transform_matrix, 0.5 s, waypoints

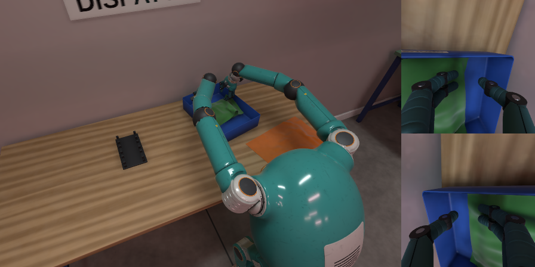R 762 -133 78, 40 4 -92, -91 -12 -40, 36, tips 0 -27 145, 12 26 146, -12 26 147. L 739 53 80, 39 5 -92, 91 12 40, 36, tips 0 27 145, 12 -26 147, -12 -26 147. Base. Camera -227 548 977, 61 -32 -72, -46 -89 1
right matrix: 0.123 -0.908 0.401 0.762 -0.992 -0.115 0.043 -0.133 0.007 -0.403 -0.915 0.078; gripper: 0.036; thumb: 0.000 -0.027 0.145; index: 0.012 0.026 0.146; middle: -0.012 0.026 0.147
left matrix: -0.128 0.911 0.393 0.739 0.992 0.119 0.047 0.053 -0.004 0.396 -0.918 0.080; gripper: 0.036; thumb: 0.000 0.027 0.145; index: 0.012 -0.026 0.147; middle: -0.012 -0.026 0.147
base: 0.000 0.000 0.000

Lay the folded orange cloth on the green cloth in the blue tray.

right matrix: 0.125 -0.933 0.337 0.737 -0.992 -0.122 0.031 -0.128 0.013 -0.338 -0.941 0.163; thumb: 0.000 -0.027 0.146; middle: -0.012 0.026 0.146
left matrix: -0.127 0.937 0.326 0.715 0.992 0.122 0.037 0.042 -0.006 0.328 -0.945 0.164
